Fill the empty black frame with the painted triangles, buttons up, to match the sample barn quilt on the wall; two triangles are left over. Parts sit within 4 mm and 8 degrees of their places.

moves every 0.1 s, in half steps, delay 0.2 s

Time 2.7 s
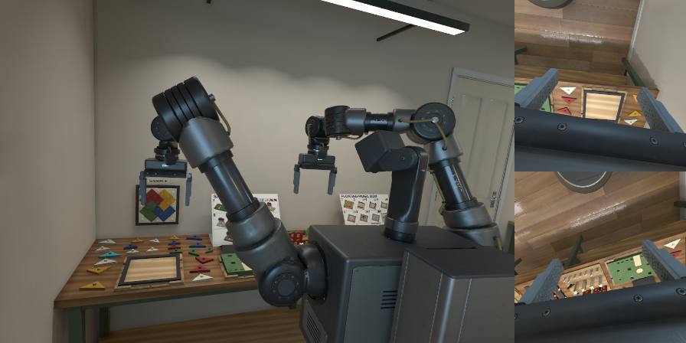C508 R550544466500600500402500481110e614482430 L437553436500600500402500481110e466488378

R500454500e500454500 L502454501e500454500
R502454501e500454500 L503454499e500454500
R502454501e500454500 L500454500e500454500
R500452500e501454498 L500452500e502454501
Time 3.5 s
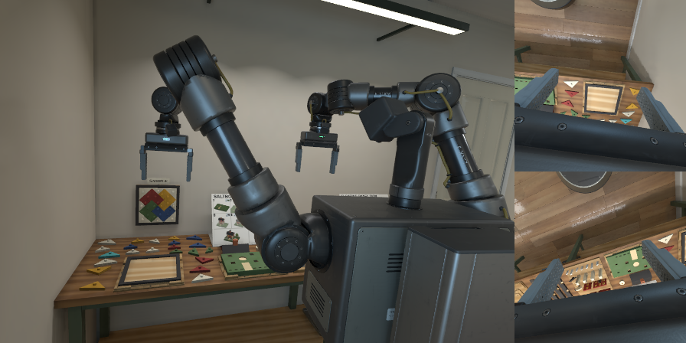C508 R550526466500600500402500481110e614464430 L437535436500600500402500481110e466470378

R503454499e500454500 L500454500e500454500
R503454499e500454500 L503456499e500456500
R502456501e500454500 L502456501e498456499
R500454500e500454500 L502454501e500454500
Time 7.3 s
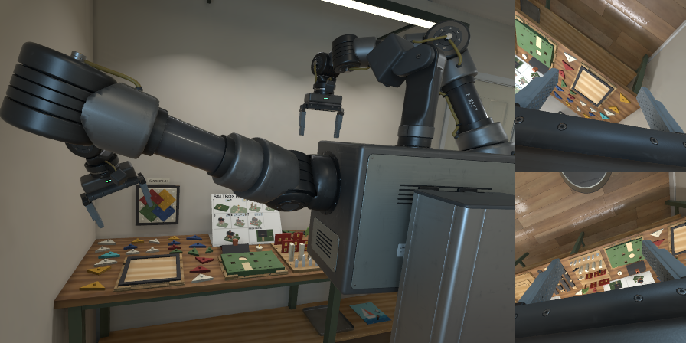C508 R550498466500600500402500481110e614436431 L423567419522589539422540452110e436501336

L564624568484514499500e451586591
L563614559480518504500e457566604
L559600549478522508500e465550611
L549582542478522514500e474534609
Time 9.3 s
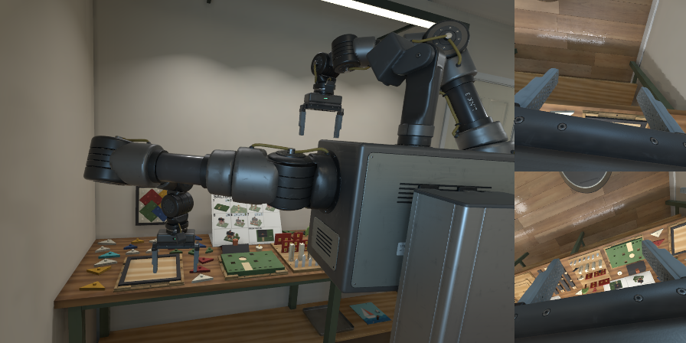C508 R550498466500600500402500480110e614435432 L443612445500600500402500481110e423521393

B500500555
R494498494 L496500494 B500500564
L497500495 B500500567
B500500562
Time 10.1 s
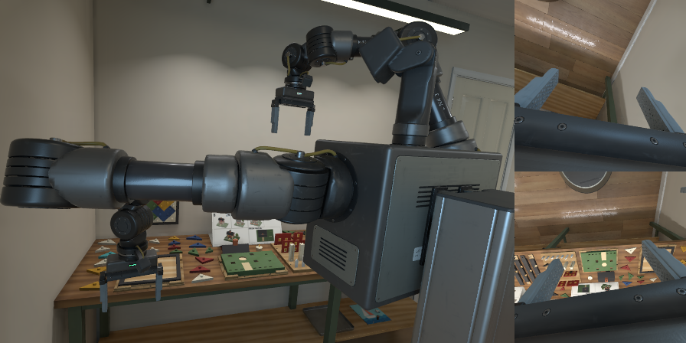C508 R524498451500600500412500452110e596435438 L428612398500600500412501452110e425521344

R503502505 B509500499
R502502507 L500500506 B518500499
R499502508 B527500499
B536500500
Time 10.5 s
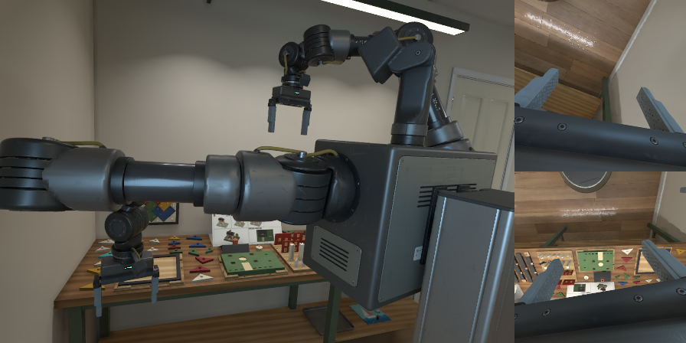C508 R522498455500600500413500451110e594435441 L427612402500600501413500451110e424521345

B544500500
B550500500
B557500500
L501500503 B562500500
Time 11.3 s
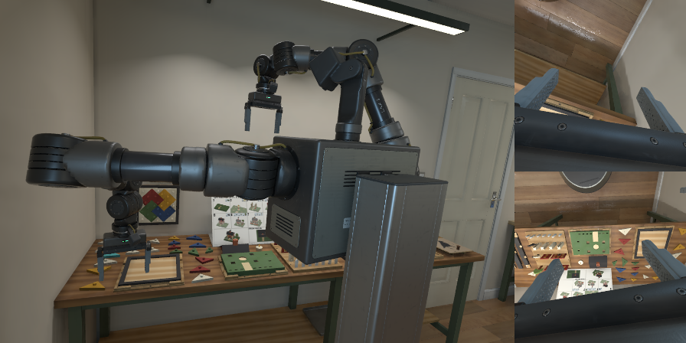C508 R500498494500600500413500451110e572435480 L405612441500600500413500451110e402521385

B574500500
B572500500
B570500500
B565500500
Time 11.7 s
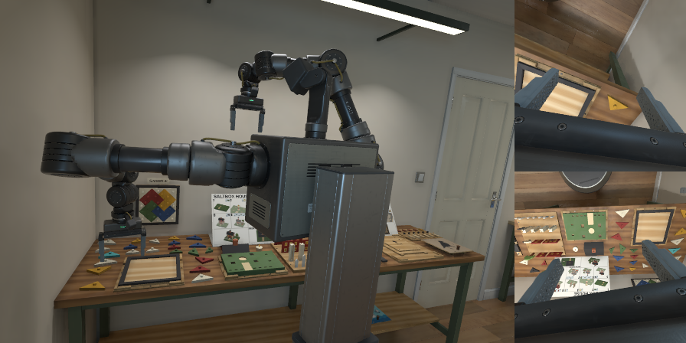C508 R485498521500600500413500451110e557435508 L390612468500600500413500451110e387521412

B561500500
B556500501
B549500501
B543500500
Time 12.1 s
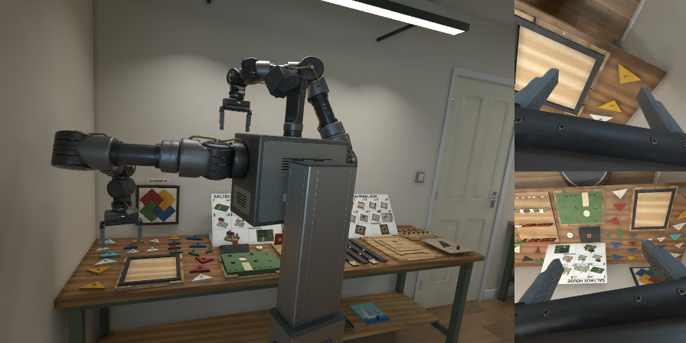C508 R472498544500600500413500451110e545435530 L377612491500600500413500451110e374521434

B535500500
B527500500
B518500500
B509500500
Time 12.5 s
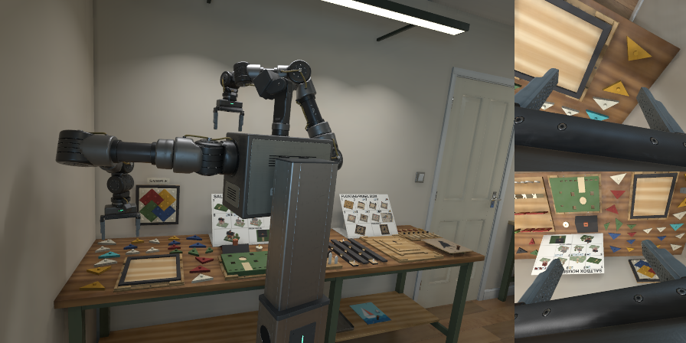C508 R465498558500600500413500451110e537435544 L370612504500600500413500451110e367521447

B502500494
B499500480
B499500461
R504500506 L502498507 B500500446
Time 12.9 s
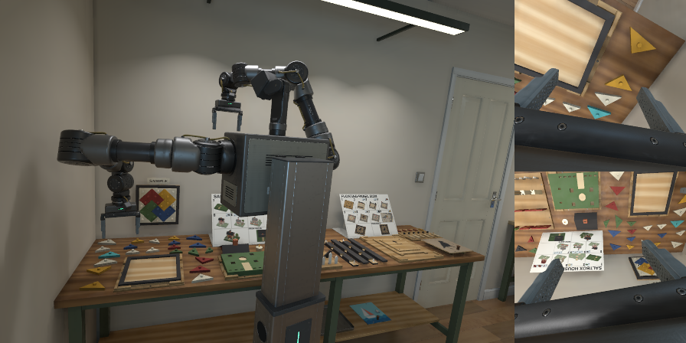C508 R465498559500600500412500453110e537435545 L369612508500600500412501453110e365521453

B500500436
B500500433
B500500435
L501498496 B500500443
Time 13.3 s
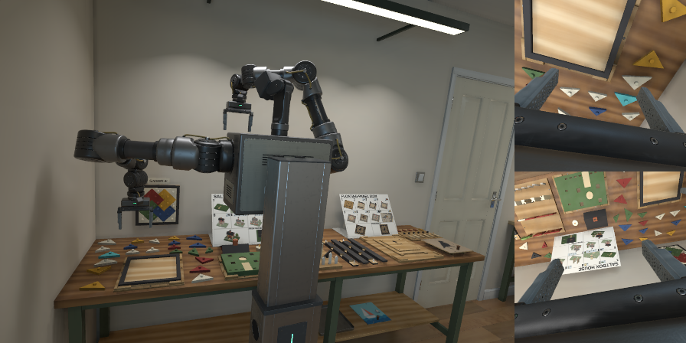C508 R480498570500600500405500469110e548435542 L376612536500600500405500469110e362521481

B500500456
B500500473
L497502497
R496502501
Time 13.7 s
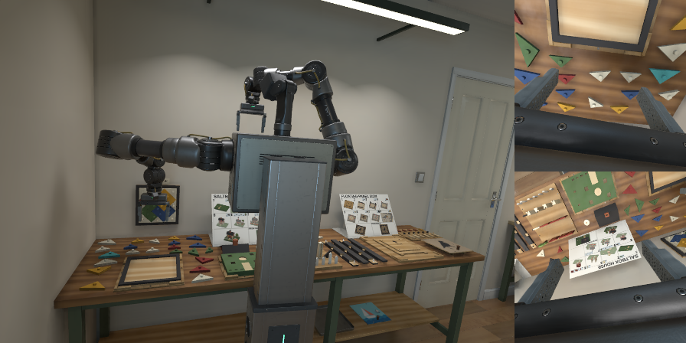C508 R493498574500600500402500482110e556435539 L385612556500600500402500482110e364521503

hold
hold
R503498499
hold
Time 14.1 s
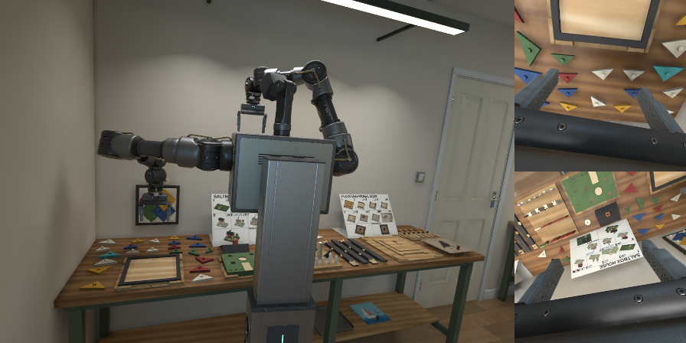C508 R491498574500600500402500482110e556435539 L384612555500600500402500482110e364521503

hold
hold
hold
hold
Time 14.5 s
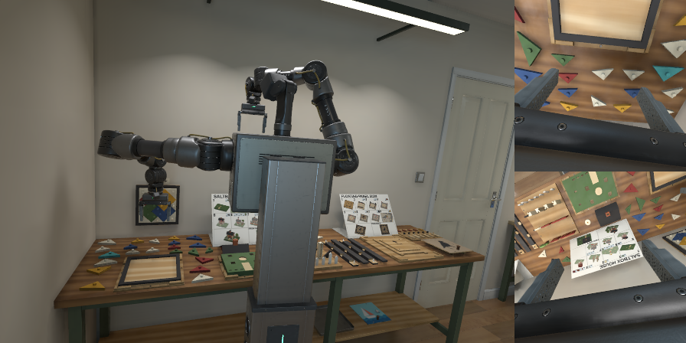C508 R492498574500600500402500482110e556435538 L385612555500600500402500482110e364521503

hold
L487498494500498500460
L472502484500498500460
L443528470500496500460
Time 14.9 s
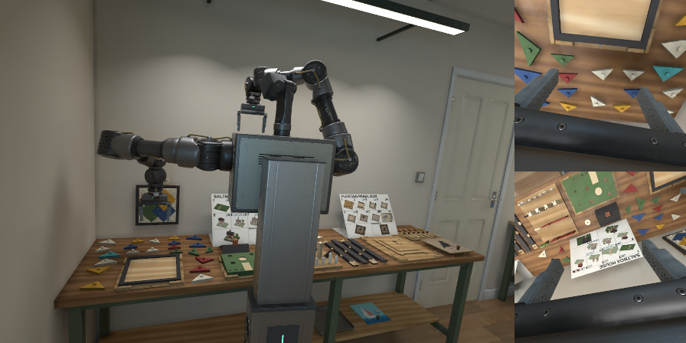C508 R492498574500600500402500482110e556435538 L384612555500600500402500482110e363521502

L419562458500494500500
L400594447500490500460
L388610444500490500460
L381610439499490502460
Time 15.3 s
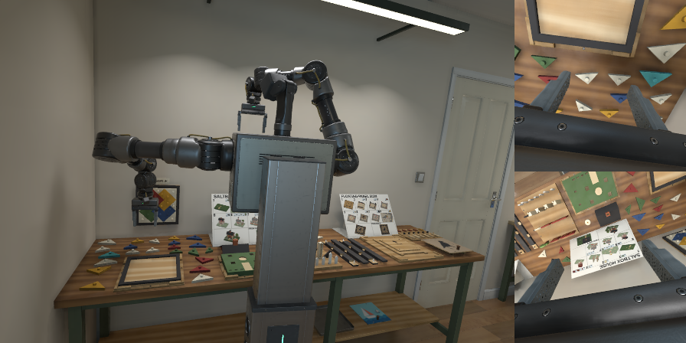C508 R492498574500600500402500482110e556435538 L370622548501600500402501478070e363524495

L382598442501490503460
L396578446501492503466
L412562454501494503500
L437546468501496503500
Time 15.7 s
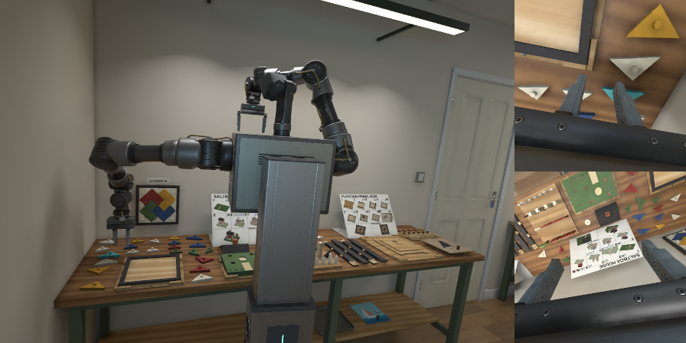C508 R492498574500600500402500482110e556435538 L348642536501600499404501472024e363530494

L464532482502496501500
L484518492
hold
hold
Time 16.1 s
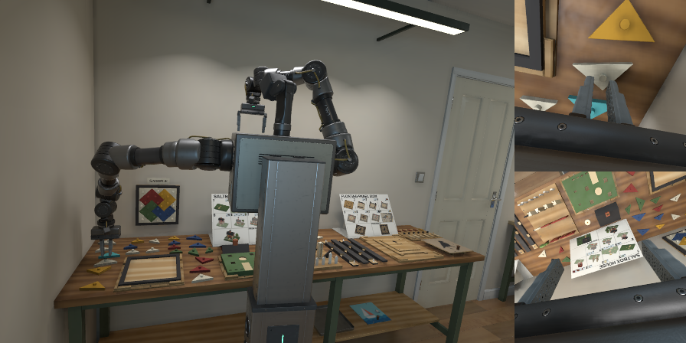C508 R492498574500600500402500482110e556435538 L339649531501600500405501469019e364533496

hold
hold
L500508500
L500516500
L500524500
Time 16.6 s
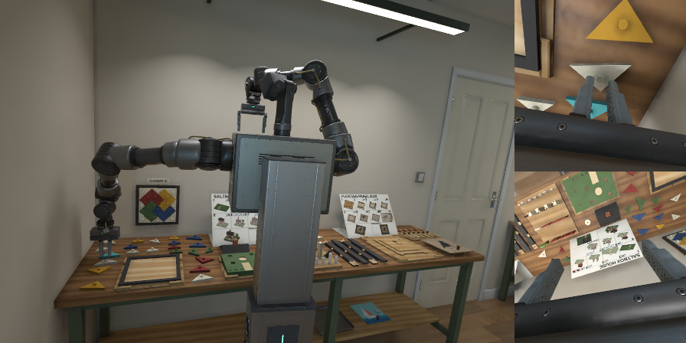C508 R492498574500600500402500482110e556435538 L339649531500600500405500469019e364534497

L500526500
L500522500
L500514500
L502506501
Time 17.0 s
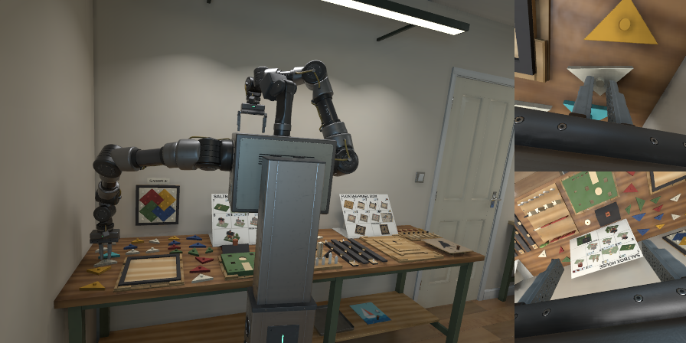C508 R492498574500600500402500482110e556435538 L339654531500600500405500469019e364537499

L500502500499500502500
hold
hold
hold
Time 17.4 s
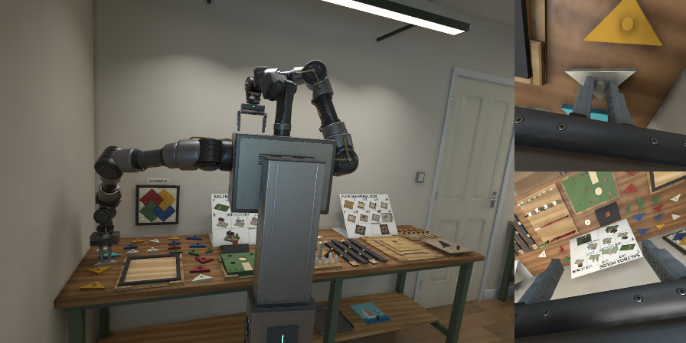C508 R492498574500600500402500482110e556435538 L338655532500600500405500469019e365537500

L502498501500500500481
hold
hold
L501500498
hold
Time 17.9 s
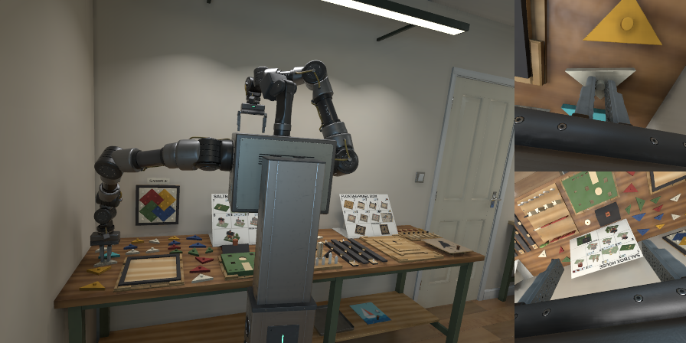C508 R492498574500600500402500482110e556435538 L339655532500600500405500469011e364537500

hold
L500492500
L500476500
L509454503500504500500
L526436504500510500500
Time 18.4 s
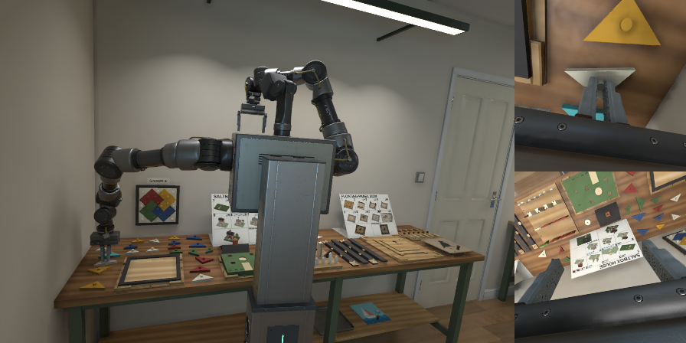C508 R492498574500600500402500482110e556435538 L338653531500600500405500469010e364536499

L554436510500522500500
L583452517500534500500
L612472525500546500500
L631484529499554497500
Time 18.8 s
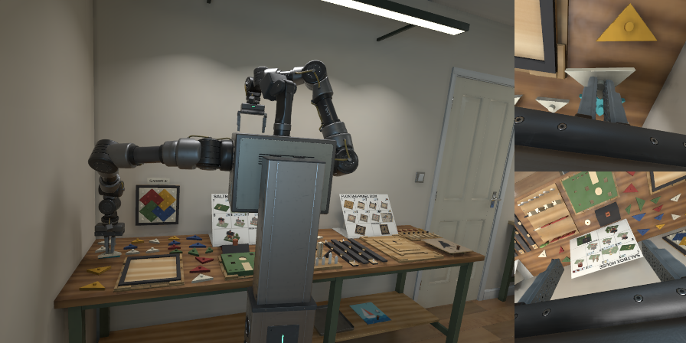C508 R492498574500600500402500482110e556435538 L348642533499600500402499482010e363530491

L642492531499560497500e500498525
L642496531498560499500e502502545
L644502529500560500500e504506563
L645506527500560500500
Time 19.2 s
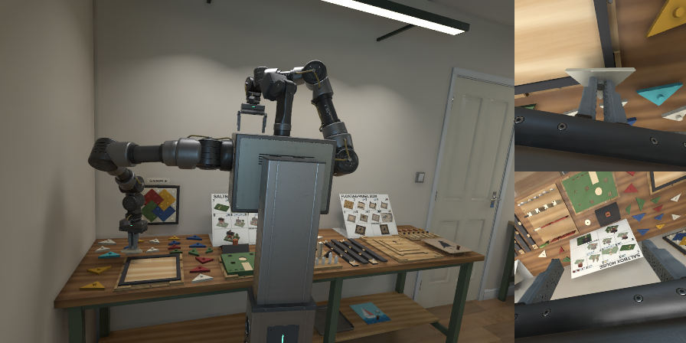C508 R492498574500600500402500482110e556435538 L374640539499600500402499521010e363529495

L635510526501556498500
L618510525499550497500
L593514519498538499500
L561516512500524500500
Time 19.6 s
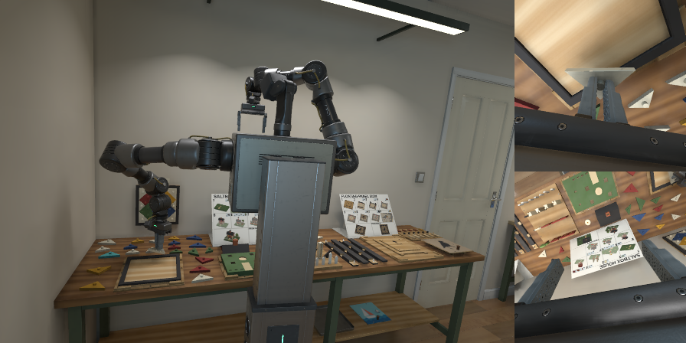C508 R492498574500600500402500482110e556435538 L400642544500600500417500556010e366533511

L534522507500514500500
L512524502
L502522501
hold
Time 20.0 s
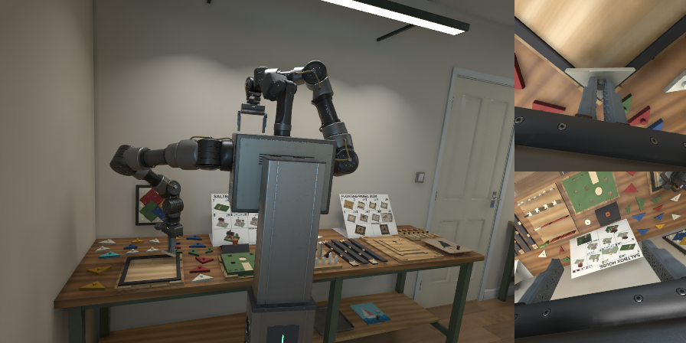C508 R492498574500600500402500482110e556435538 L409646546499600500424500565010e369537519

hold
hold
hold
L500504500
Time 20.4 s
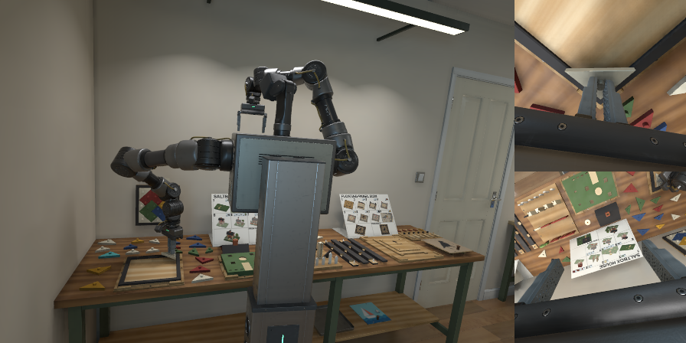C508 R492498574500600500402500482110e556435538 L408647546499600500424500565010e369538519

L502508501
L502510501
L502510501
L500512500
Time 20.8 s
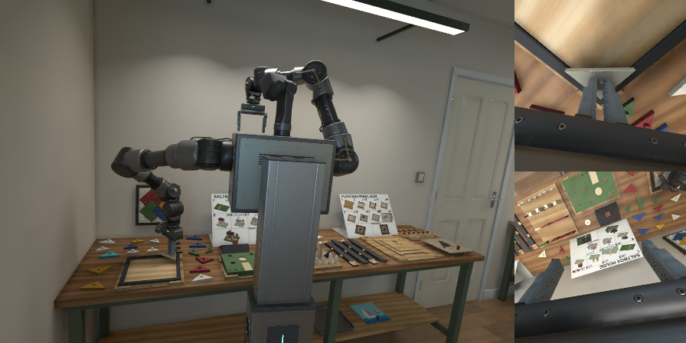C508 R492498574500600500402500482110e556435538 L409648546499600500424500565010e369539520

L501512503
L503510503
L503508503
L502506501
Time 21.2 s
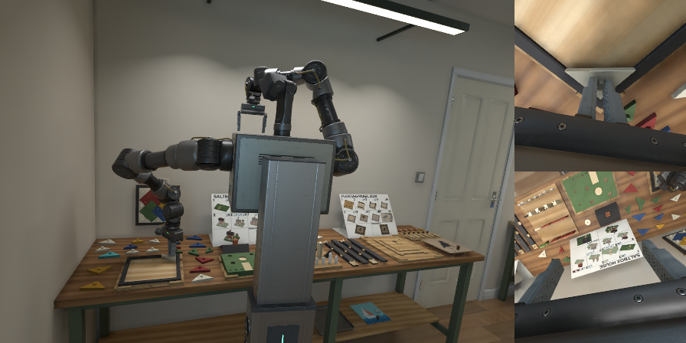C508 R492498574500600500402500482110e556435538 L409651547499600500424500565010e370541521

hold
L500500500
hold
hold
L500500500500502500510
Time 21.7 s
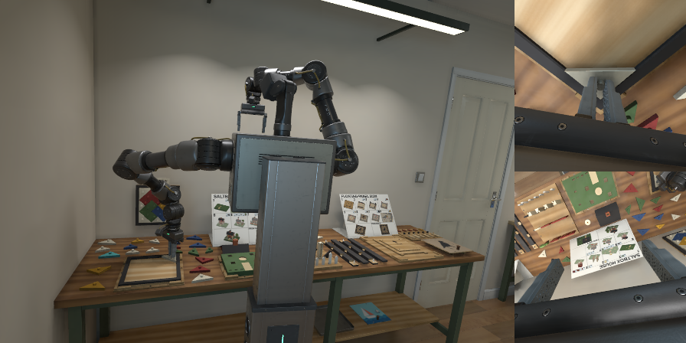C508 R492498574500600500402500482110e556435538 L409652547499600500424500565010e370541521

L500500500500502500509
hold
hold
L500494500e499490504
L502478501
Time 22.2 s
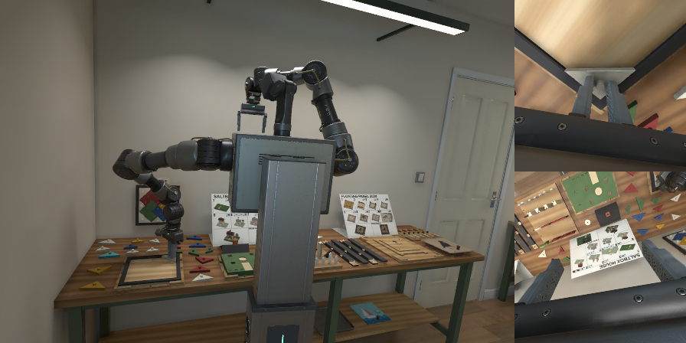C508 R492498574500600500402500482110e556435538 L409652547499600500425500566019e370541521

L497466503501496498500
L480468508503490499500
L457476515505482497500
L427484528508470494500
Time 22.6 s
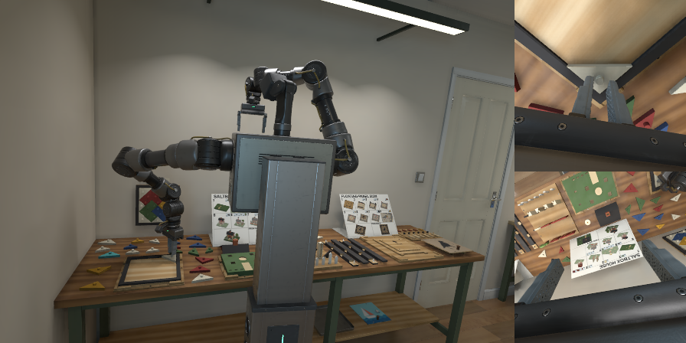C508 R492498574500600500402500482110e556435539 L408647548500600501423500564019e369537519

L401488538511458493500
L378490548513450492500
L367490550515444492500
L362490553518442496500
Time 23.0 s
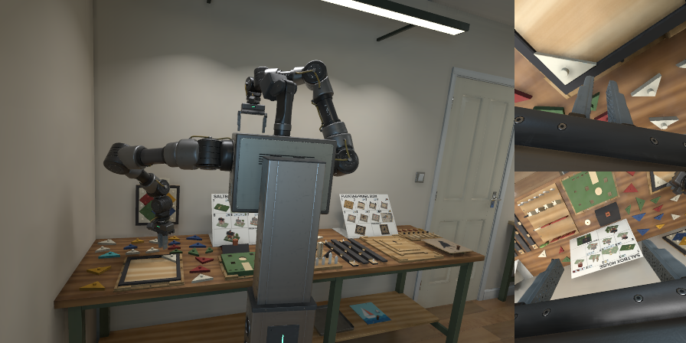C508 R492498574500600500402500482110e556435539 L387644556504600509407500538019e365534508

L362492553518442498500e497494484
L362496553519442500500e500500500
L359498556519442500500e503508516
L359502554518442502500e508516528
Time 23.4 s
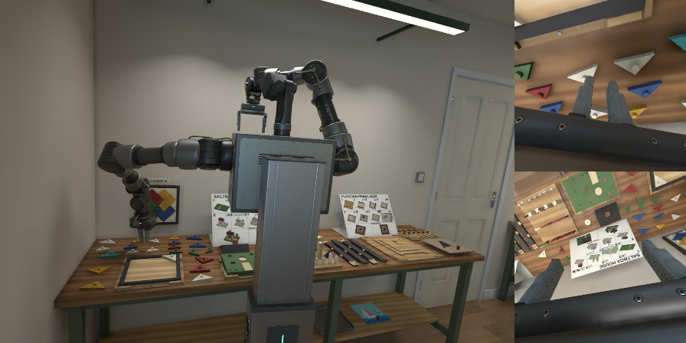C508 R492498574500600500402500482110e556435539 L363642565501598520400500504019e364533504

L358504553518442504500e512526540
L358508553517442506500
L365510550516444508500
L380508544514450509500
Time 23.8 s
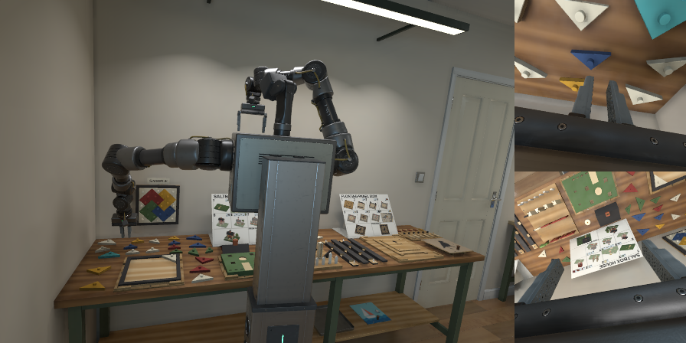C508 R492498574500600500402500482110e556435538 L335643575490595530406501466019e367538512

L404510535510460508500
L435510523506474506500
L464518513504484506500
L485534506
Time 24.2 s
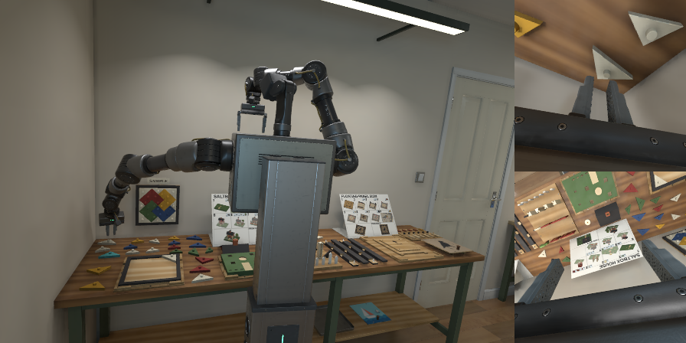C508 R492498574500600500402500482110e556435538 L315645582478592532419501441019e374548525

L496548501
L498546499499498502500e556576536
L501530503499500502500e545560523
L503512503
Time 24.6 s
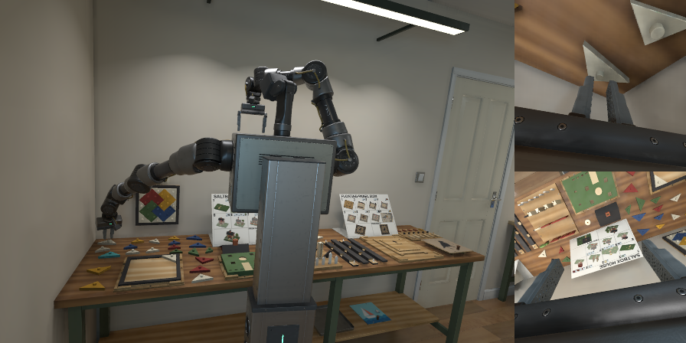C508 R492498574500600500402500482110e556435538 L313652582475591532421500438019e383561532

hold
hold
L500500500
hold
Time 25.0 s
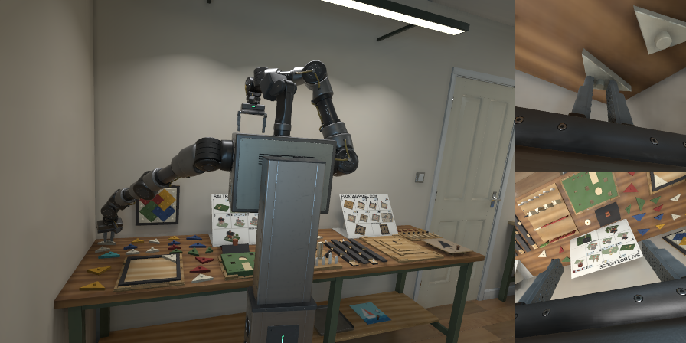C508 R492498574500600500402500482110e556435538 L313654583475591532421500439019e385564533

hold
L500500500500500500481
hold
hold
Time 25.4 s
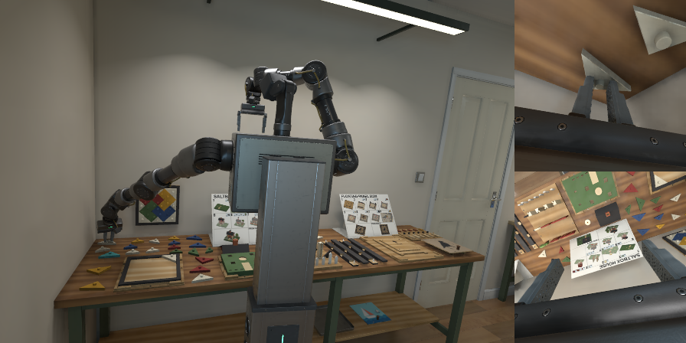C508 R492498574500600500402500482110e556435538 L313654583475591532421500439020e386565533

hold
L500498500
L499486502e501492509
L498472499e490472509
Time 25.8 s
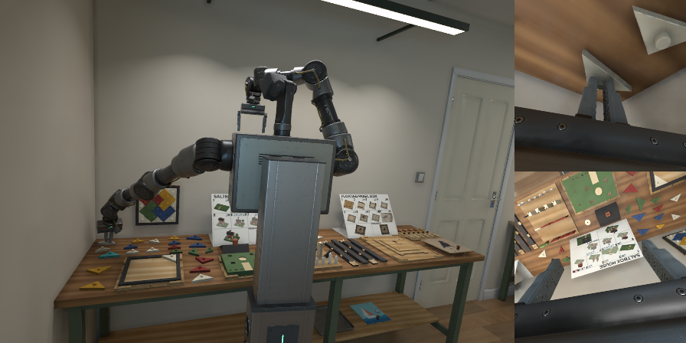C508 R492498574500600500402500482110e556435538 L313654583475591532421500439010e386565533

L506470494501502498500e465452484
L512464489499508497500e440442446
L513456492498516499500e439446425
L511452491500518500500e449456426
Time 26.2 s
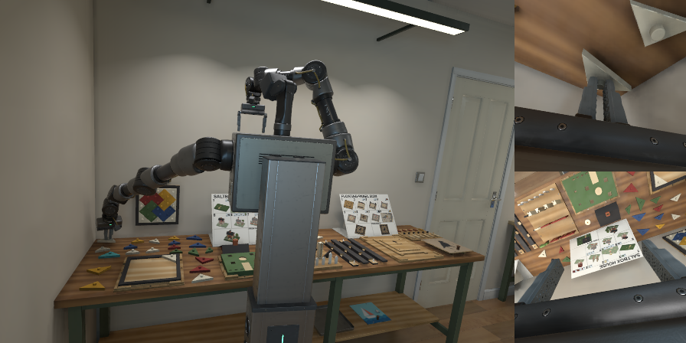C508 R492498575500600500402500482110e556435539 L314648582476591533419500441010e380557530

L523462480500532500500
L546472463500556500500
L567482444500582500500
L582488431501600498500
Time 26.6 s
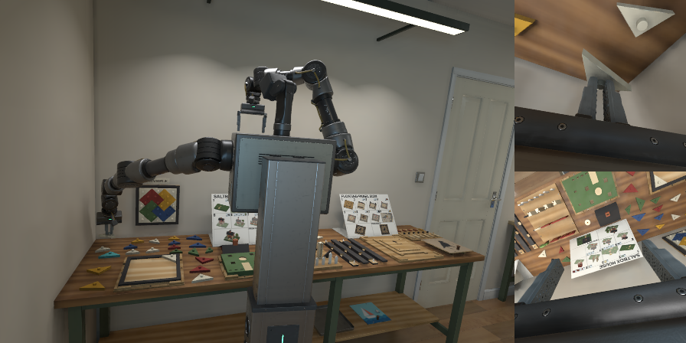C508 R492498574500600500402500482110e556435539 L318642578483591537409499459010e370549514

L591492423501610496500
L594494420501612498500
L596494420499612497500
L596496422499612497500
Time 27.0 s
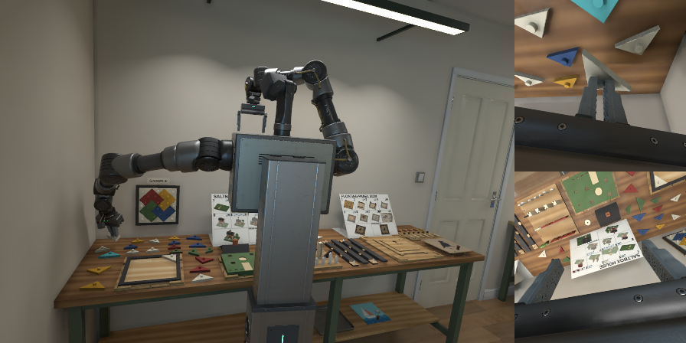C508 R492498574500600500402500482110e556435539 L334639564510591539404499527010e365541498

L594498420499610497500
L589500416499610497500
L586500413499612497500
L585500410499612497500
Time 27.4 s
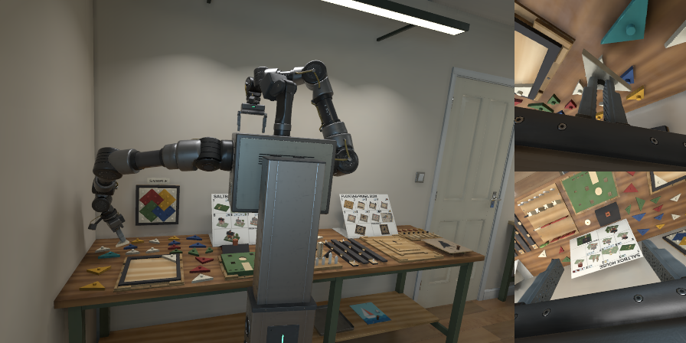C508 R492498574500600500402500482110e556435539 L352639549534592522447499585010e364537495

L582502407498612499500
L576504405498612499500e497486503
L568506405498610499500
L563506401498612499500
